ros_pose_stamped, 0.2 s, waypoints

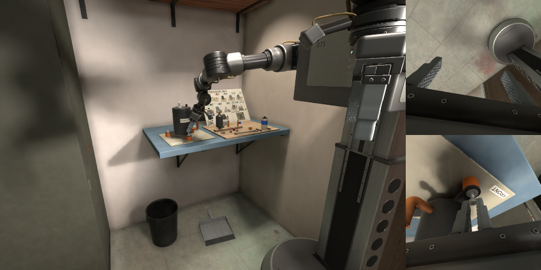R 528 -544 70, 41 -19 -89, 41 91 0, 13. L 401 300 283, 0 0 -100, -73 -69 0, 110. Base. Camera 716 525 356, -24 -93 -28, -97 25 -3
right_pose: {position: {x: 0.5275, y: -0.5440, z: 0.0702}, orientation: {x: 0.206, y: 0.950, z: -0.049, w: 0.229}}
right_gripper: {position: 0.0127}
left_pose: {position: {x: 0.4010, y: 0.2998, z: 0.2832}, orientation: {x: 0.918, y: -0.397, z: 0.001, w: 0.002}}
left_gripper: {position: 0.1100}
base: {forward: 0.0000, left: 0.0000, turn_left: 0.000}

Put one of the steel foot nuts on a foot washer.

right_pose: {position: {x: 0.5274, y: -0.5431, z: 0.0584}, orientation: {x: 0.208, y: 0.949, z: -0.050, w: 0.231}}
right_gripper: {position: 0.0084}
left_pose: {position: {x: 0.4008, y: 0.2999, z: 0.2834}, orientation: {x: 0.918, y: -0.397, z: 0.002, w: 0.001}}
base: {forward: -0.0001, left: 0.0000, turn_left: 0.000}
